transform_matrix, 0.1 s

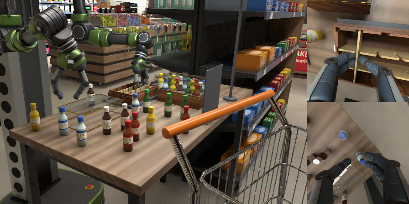R 422 -323 1004, -12 -10 -99, -76 -63 16, 32, tips 0 -25 146, 12 24 147, -12 24 147. L 436 235 894, 4 16 -99, -18 -97 -16, 2, tips 0 9 145, 12 -10 147, -12 -10 146. Base. Camera 1004 -1033 1283, -35 88 -32, 93 37 3
right matrix: 0.639 -0.760 -0.116 0.422 -0.769 -0.631 -0.103 -0.323 0.005 0.155 -0.988 1.004; gripper: 0.032; thumb: 0.000 -0.025 0.146; index: 0.012 0.024 0.147; middle: -0.012 0.024 0.147
left matrix: 0.984 -0.176 0.036 0.436 -0.179 -0.971 0.161 0.235 0.007 -0.164 -0.986 0.894; gripper: 0.002; thumb: 0.000 0.009 0.145; index: 0.012 -0.010 0.147; middle: -0.012 -0.010 0.146
base: 0.000 0.000 0.000

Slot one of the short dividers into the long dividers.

right matrix: 0.639 -0.760 -0.116 0.422 -0.769 -0.631 -0.104 -0.323 0.006 0.156 -0.988 1.004
left matrix: 0.984 -0.176 0.036 0.436 -0.179 -0.971 0.161 0.235 0.006 -0.165 -0.986 0.893; gripper: 0.008; thumb: 0.000 0.012 0.145; index: 0.012 -0.014 0.147; middle: -0.012 -0.014 0.147
